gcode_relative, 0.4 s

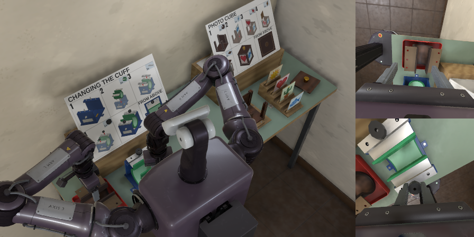R 353 -83 163, 0 0 -100, -41 -91 0, 28. L 377 198 261, 0 0 -100, 100 5 0, 80. Base. Camera -400 411 1572, 50 -39 -77, -59 -80 2

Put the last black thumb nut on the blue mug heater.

T1 G91 G1 X-0.9 Y-0.3 Z-14.9 A0.0 B-0.4 C-0.5 S19.9
